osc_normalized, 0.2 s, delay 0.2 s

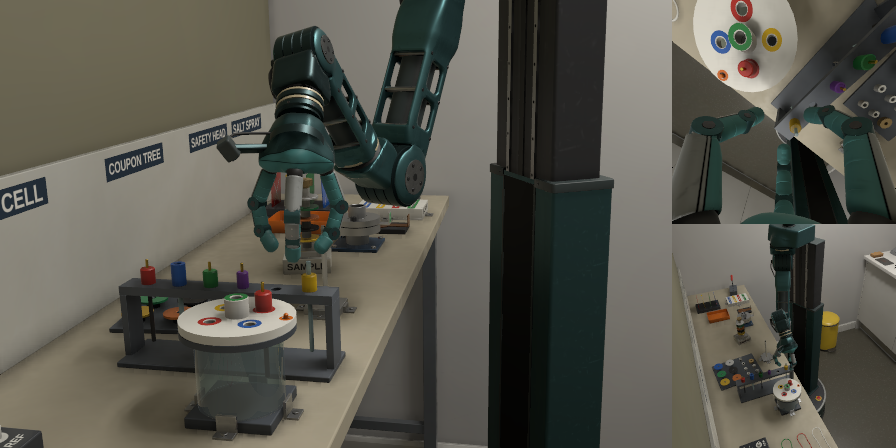R 380 278 179, 8 3 -100, -27 -96 -5, 54, tips 0 -35 153, 31 18 153, -30 18 152. Base. Camera 556 1211 423, -23 -95 -23, -97 25 -3

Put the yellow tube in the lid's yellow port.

[-0.020, -0.022, -0.007, 0.000, -0.003, 0.004, 0.27, 0.000, 0.000, 0.000, 0.000, 0.000, 0.000, 0.000, 0.000, 0.000, 0.000, 0.000, 0.000]
